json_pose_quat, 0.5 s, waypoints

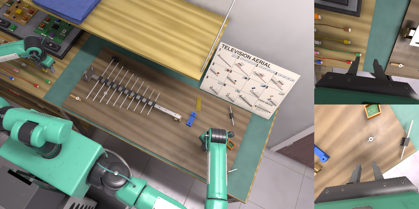R 412 -535 92, -1 1 -100, -53 -85 0, 32. L 412 382 122, 1 0 -100, 1 -100 0, 40. Base. Camera 8 -413 1343, 37 15 -92, 45 -89 4
{"right": {"position": [0.412, -0.535, 0.092], "rotation": [0.002, -0.962, 0.273, 0.005], "gripper": 0.032}, "left": {"position": [0.412, 0.382, 0.122], "rotation": [0.002, 1.000, 0.004, 0.006], "gripper": 0.040}, "base": [0.000, 0.000, 0.000]}

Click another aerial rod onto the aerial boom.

{"right": {"position": [0.366, -0.678, 0.076], "rotation": [0.001, -0.923, 0.384, 0.005]}}
